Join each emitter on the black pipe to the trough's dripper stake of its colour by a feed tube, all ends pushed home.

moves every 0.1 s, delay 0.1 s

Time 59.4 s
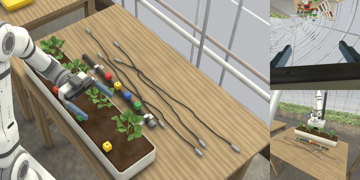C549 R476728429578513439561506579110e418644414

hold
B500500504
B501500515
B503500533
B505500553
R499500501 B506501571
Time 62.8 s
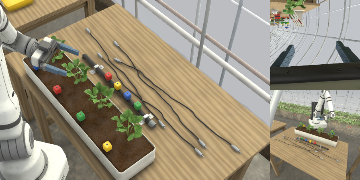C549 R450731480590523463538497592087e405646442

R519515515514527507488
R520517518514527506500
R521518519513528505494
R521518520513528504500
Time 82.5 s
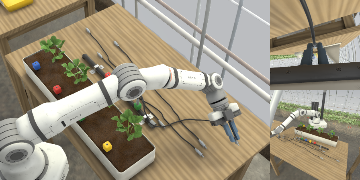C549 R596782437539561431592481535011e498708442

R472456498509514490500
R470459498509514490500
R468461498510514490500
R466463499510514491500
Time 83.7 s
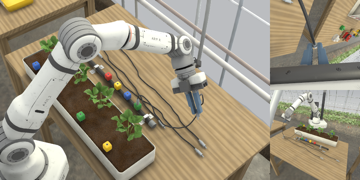C549 R554744438530573438576443469011e464659433

R457484503509514490500
R457486504509514490500
R457488505510514490500
R457490505510514491500
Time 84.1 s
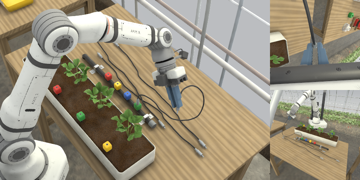C549 R536738440529577443559439448011e450649428

R456492505509513491500
R456494506509513490500
R457496506510514490500
R457498506510514490500
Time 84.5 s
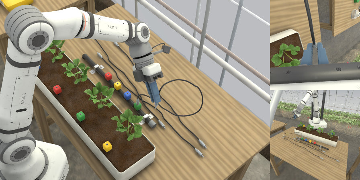C549 R518736442530580447538440430011e436643423

R458500507510514491500
R457502507510514490500
R457504507510514490500
R458506507510513490500
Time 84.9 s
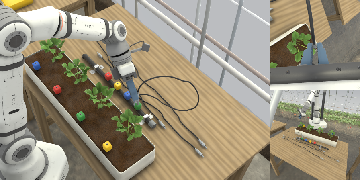C549 R500736445532582453515446417011e424640417

R459508508510513491500
R460510509510514491500
R461511509510514491500
R462513509510514490500
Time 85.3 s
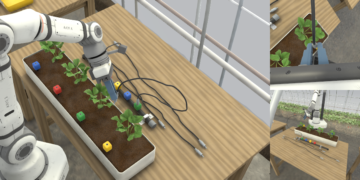C549 R483740448535584457491458410011e416638411

R463515509510514490500
R464517509510514490500
R466519509510514491500
R468521509510514491500
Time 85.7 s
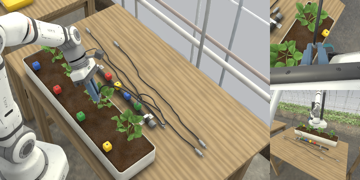C549 R468747452539584462468473409011e413638410

R470522509510514490500
R473524509509513490500
R476524508509512491500
R480524507508511493500
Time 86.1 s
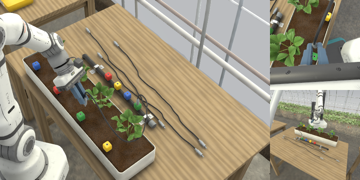C549 R456758456545582465447493415011e414639416

R484524506508510494500
R489524504505507496500
R493521503502503498500
R497513502
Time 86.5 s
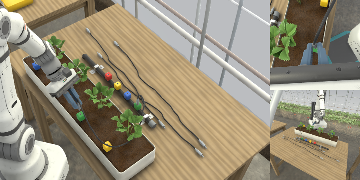C549 R452766457546582466440500420011e415641426

hold
hold
hold
hold
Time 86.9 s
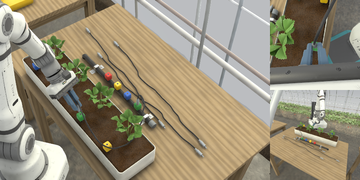C549 R452767457546582466440500420011e415641427

hold
hold
hold
hold
R501503499
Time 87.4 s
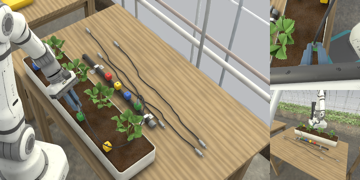C549 R452767457546582466440500420011e415641427

R502506499
R502507500
R501506500
R500507500
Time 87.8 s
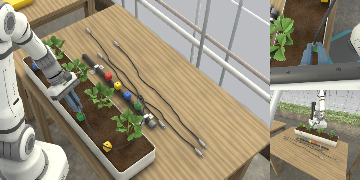C549 R452770457546582466440500420011e416642430

R500508500
R500510500501500501500
R500511499
R500512499502500502500
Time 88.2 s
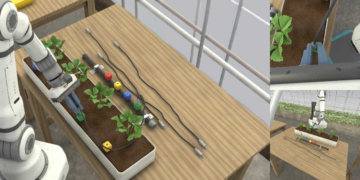C549 R452772457547581466441501420011e416642433

R500513499
R500512499501500503500
hold
hold
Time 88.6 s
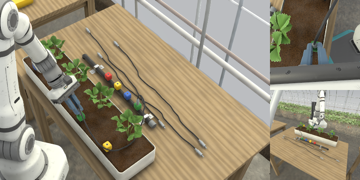C549 R452773457547582466441501419011e417643434

hold
R500505500
R500502500500501502500
R500499500500501501500
R500498500500500500500
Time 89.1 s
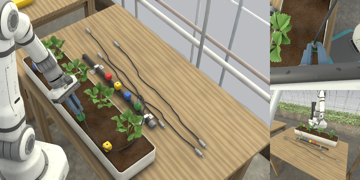C549 R453773457546582466440500420011e417643433

R500497500
hold
hold
R500500500500500500500
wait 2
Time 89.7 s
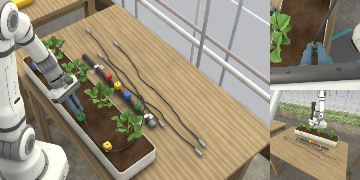C549 R453773457546583467440500420011e417642433

hold
R500500500500500500514
hold
hold
hold
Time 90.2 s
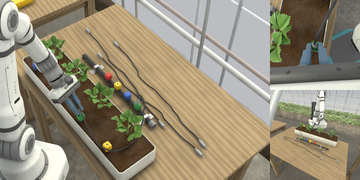C549 R453773457545583466440500420022e417642433

hold
hold
R498495501499499500500
R494485505497497500500
R491472507494493502505
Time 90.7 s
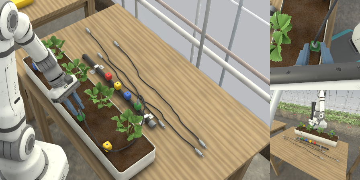C549 R452770458546582466442499419025e416642431

R493462507488487505500
R499456505483481508505
R506455505480478510500
R513458504480478511500
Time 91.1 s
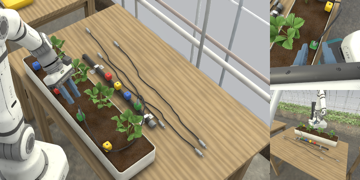C549 R451751461547579460468472409032e413639420

R519462504479478512500
R524467504479479512504
R528474505479479513500
R531480506479479514500
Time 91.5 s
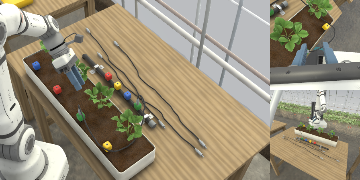C549 R460740462546575453499447415036e414639418

R534486508480480515500
R537492509480480516504
R539498509480481517500
R541504510480481518500
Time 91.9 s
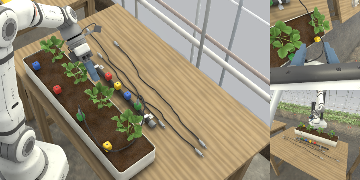C549 R474736466543571445535430437040e420641427

R542511511481482518500
R543517511481482519503
R544524512482482520500
R545529513483483520500
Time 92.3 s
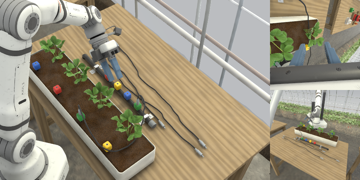C549 R492743470539567437566432469043e432648441

R543534513484484520500
R541538513485485520500
R538541512486486520500
R536543512487487519500
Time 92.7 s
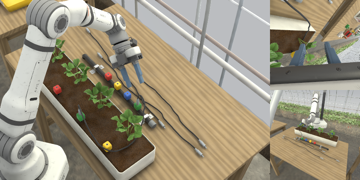C549 R509758475533563430587451498043e448662456

R534545512488488519500
R532547511489489518500
R530549510490490518500
R527549509491490518500
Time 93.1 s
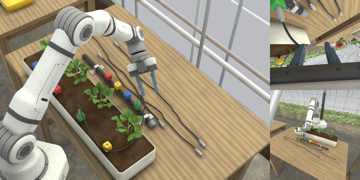C549 R522777480528560425596477518043e462681468

R523548507491490518500
R518543505493492515500
R512534502496495508500
R507523500
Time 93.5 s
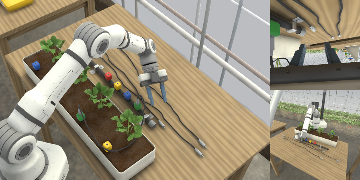C549 R530795482524557422596500529043e471699473

R503511500500499500500
hold
hold
hold
hold
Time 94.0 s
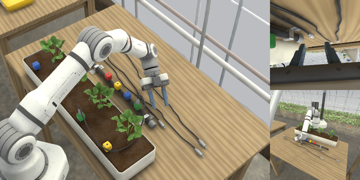C549 R531797482524557422596500530043e472702474

R501502490500503500485
R502505480500506500477
R503510471501510500500
R503513470501512500500
R502515475500512500500
